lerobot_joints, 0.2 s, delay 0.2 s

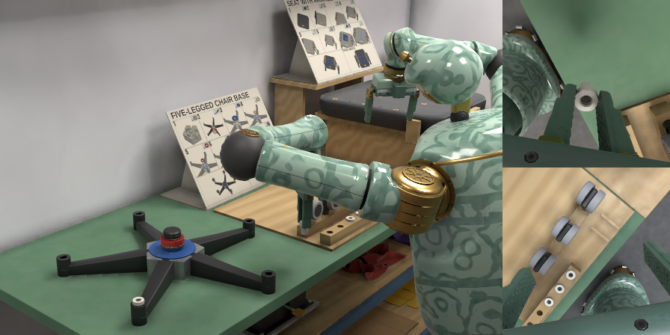R joints 156 62 -113 115 148 -123 132, 477 -330 273, 18 -14 -97, -64 -77 0, 110. L joints 122 33 -100 119 129 -98 -12, 449 101 117, 1 -1 -100, 80 -60 2, 22. Torso joints 176. Base. Camera -402 1343 758, 60 -73 -32, -77 -63 0
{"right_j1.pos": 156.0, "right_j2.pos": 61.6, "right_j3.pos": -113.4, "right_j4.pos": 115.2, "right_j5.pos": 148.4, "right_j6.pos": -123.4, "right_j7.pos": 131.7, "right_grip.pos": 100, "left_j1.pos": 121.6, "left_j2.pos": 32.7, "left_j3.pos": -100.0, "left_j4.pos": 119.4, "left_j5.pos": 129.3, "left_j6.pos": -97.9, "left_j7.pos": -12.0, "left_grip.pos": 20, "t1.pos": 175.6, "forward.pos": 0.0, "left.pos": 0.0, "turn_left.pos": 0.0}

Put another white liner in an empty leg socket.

{"right_j1.pos": 156.0, "right_j2.pos": 61.6, "right_j3.pos": -113.5, "right_j4.pos": 115.2, "right_j5.pos": 148.4, "right_j6.pos": -123.4, "right_j7.pos": 131.7, "right_grip.pos": 100, "left_j1.pos": 121.9, "left_j2.pos": 53.2, "left_j3.pos": -101.1, "left_j4.pos": 127.1, "left_j5.pos": 129.7, "left_j6.pos": -102.9, "left_j7.pos": -22.1, "left_grip.pos": 0, "t1.pos": 175.6, "forward.pos": 0.0, "left.pos": 0.0, "turn_left.pos": 0.0}
